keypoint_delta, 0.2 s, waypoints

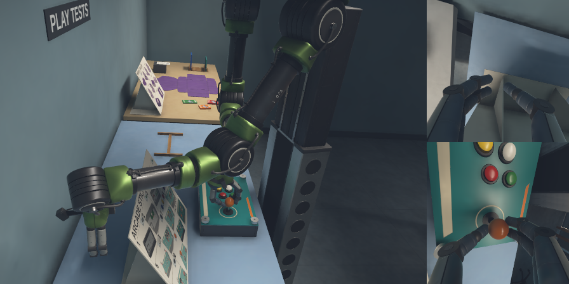R 115 714 931, 36 93 11, 89 -38 27, 26, tips 0 -22 145, 12 21 146, -12 21 146. L -232 629 607, 0 100 0, -23 0 97, 18, tips 0 18 145, 12 -17 146, -12 -17 146. Base. Camera 820, 4 46 89, 100 -8 0

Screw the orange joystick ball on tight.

R501500532512495463483506416t500511496i500493498m500494498 L500500501501500494499500503t500500500i500500500m500500500 B500500500
